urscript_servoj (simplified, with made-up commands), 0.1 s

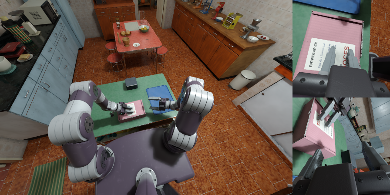R joints 37 38 67 75 -99 -80 -73, 383 -159 155, 45 88 -17, 34 0 94, 94. L joints -4 37 50 84 -96 -44 14, 393 10 92, -1 -69 -73, -100 1 0, 29. Torso joints 842. Base. Camera 10 -20 854, 52 -14 -84, -26 -96 0
right: servoj([0.6401, 0.6690, 1.1643, 1.3161, -1.7339, -1.4010, -1.2696])
right: rq_move(0)
left: servoj([-0.0758, 0.6448, 0.8657, 1.4688, -1.6750, -0.7600, 0.2376])
left: rq_move(178)
set_torso([0.842])
set_base([0.000, 0.000, 0.0000])

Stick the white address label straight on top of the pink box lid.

right: servoj([0.6408, 0.6677, 1.1648, 1.3174, -1.7343, -1.4012, -1.2702])
left: servoj([-0.0734, 0.6032, 0.8509, 1.5095, -1.6996, -0.7586, 0.2683])
set_base([0.000, 0.000, 0.0001])
